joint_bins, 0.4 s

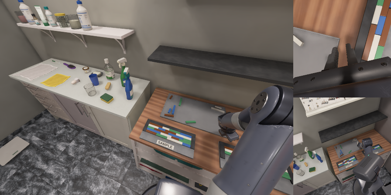R joints 8 42 97 -49 30 -88, 534 -152 879, 26 -42 -87, -86 -52 0, 22. Torso joints 504. Base. Camera 17 187 1535, 67 29 -68, 40 -92 0

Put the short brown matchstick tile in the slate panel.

93 138 107 137 136 117 50 128 128 128 128
